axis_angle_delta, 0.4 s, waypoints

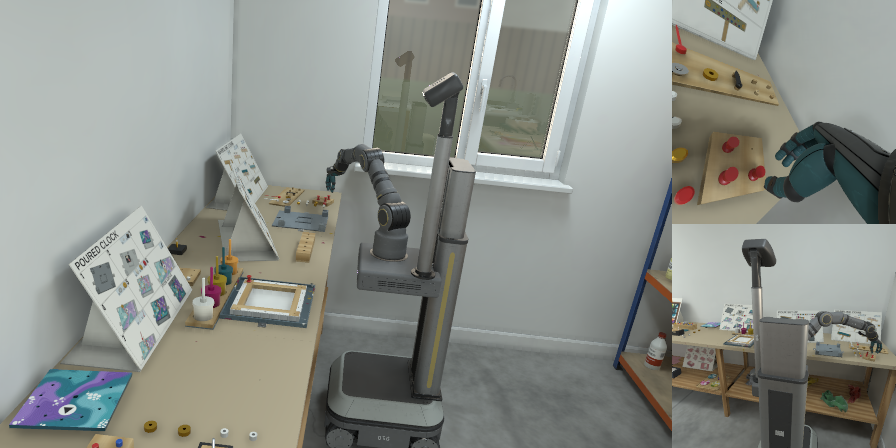R 335 -545 889, 0 0 -100, 46 -89 0, 23, tips 12 21 104, 18 57 105, 4 58 105. Base. Camera 227 1973 1625, 2 -94 -34, -99 -6 9

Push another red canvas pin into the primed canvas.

position: 0.7 0.6 -3.6; rotation: 0.66 -0.75 0.03 0.5; gripper: 2.3; thumb: 0.0 0.0 0.0; middle: 0.0 0.0 0.0
base: 0.0 0.0 0.0
